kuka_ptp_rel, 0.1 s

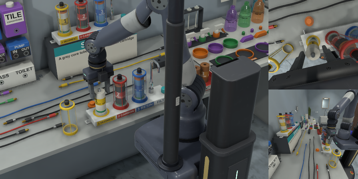R joints -38 20 106 0 54 -145, 339 215 925, 0 0 -100, 5 -100 0, 58. Torso joints 461. Base. Camera -965 821 1949, 70 -41 -58, -52 -86 -2

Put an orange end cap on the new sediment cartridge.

PTP_REL {A1 0.27, A2 -1.36, A3 -1.66, A4 -0.02, A5 3.04, A6 -0.02}
